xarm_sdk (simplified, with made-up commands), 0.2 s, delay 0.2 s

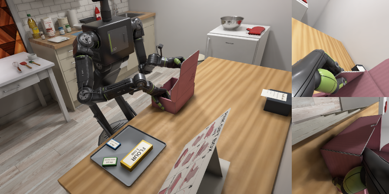R 512 -100 859, 61 -4 -79, -18 96 -19, 3, tips 17 31 123, 21 51 123, 6 48 126, -12 44 120, -27 49 109. L 540 123 1027, 97 -10 -21, -10 -99 0, 0, tips 15 -38 124, 21 -50 126, 3 -51 125, -13 -51 122, -28 -50 109. Base. Camera 1023 -828 1519, -56 62 -55, 78 63 -7
right.set_servo_cartesian([512.1, -100.0, 859.0, -166.5, 35.6, -161.4])
right.set_gripper_position(28)
right.move_thumb(16.9, 31.1, 123.5)
right.move_index(21.2, 50.9, 122.5)
right.move_middle(6.5, 47.6, 125.9)
right.move_ring(-12.2, 44.2, 119.7)
right.move_little(-27.2, 48.8, 109.1)
left.set_servo_cartesian([539.8, 122.5, 1027.1, 179.3, -77.7, -5.0])
left.set_gripper_position(0)
left.move_thumb(15.2, -38.3, 124.1)
left.move_index(21.4, -50.0, 125.5)
left.move_middle(2.8, -50.6, 124.9)
left.move_ring(-13.2, -50.5, 121.9)
left.move_little(-28.0, -50.3, 109.4)
base.move(0.0, 0.0, 0.0)

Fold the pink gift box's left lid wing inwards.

right.set_servo_cartesian([512.2, -102.4, 844.4, -166.0, 35.4, -161.4])
right.set_gripper_position(0)
right.move_thumb(19.0, 62.5, 109.8)
right.move_index(20.3, 42.1, 118.5)
right.move_middle(4.9, 36.9, 120.2)
right.move_ring(-11.8, 43.7, 119.9)
right.move_little(-27.1, 49.2, 109.1)
left.set_servo_cartesian([533.2, 135.3, 1024.4, 174.7, -81.2, -16.4])
left.set_gripper_position(32)
left.move_thumb(15.0, -34.5, 124.5)
left.move_index(21.3, -56.6, 126.7)
left.move_middle(1.9, -54.9, 125.3)
left.move_ring(-13.2, -54.6, 121.9)
left.move_little(-27.1, -52.9, 109.5)
